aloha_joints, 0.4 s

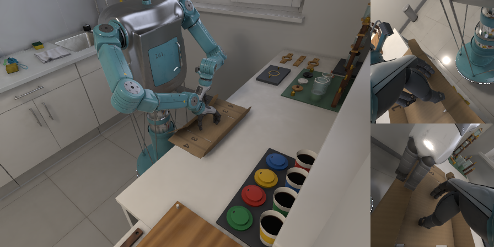R joints 74 31 -109 102 48 -29 21, 396 -28 16, 1 1 -100, 35 94 1, 71, tips 15 4 124, 21 89 125, 5 91 126. L joints 37 20 -61 113 46 -91 -24, 313 34 51, 2 32 -95, 7 95 32, 60, tips 15 -9 125, 21 -84 125, 4 -84 125. Torso joints 329. Base. Camera 902 -749 743, -52 57 -63, 77 63 -7
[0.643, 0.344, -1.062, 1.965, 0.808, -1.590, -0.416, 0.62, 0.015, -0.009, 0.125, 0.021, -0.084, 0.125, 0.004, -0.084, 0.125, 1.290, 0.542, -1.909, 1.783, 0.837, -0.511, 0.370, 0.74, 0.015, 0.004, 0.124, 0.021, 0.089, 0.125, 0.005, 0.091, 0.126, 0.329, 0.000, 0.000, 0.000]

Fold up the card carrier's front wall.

[0.572, 0.586, -0.898, 2.164, 1.009, -1.501, -0.528, 0.64, 0.015, -0.009, 0.125, 0.022, -0.084, 0.125, 0.001, -0.088, 0.126, 1.271, 0.531, -1.916, 1.758, 0.832, -0.507, 0.372, 0.56, 0.018, 0.012, 0.124, 0.021, 0.089, 0.125, 0.004, 0.094, 0.127, 0.328, 0.000, 0.000, 0.000]
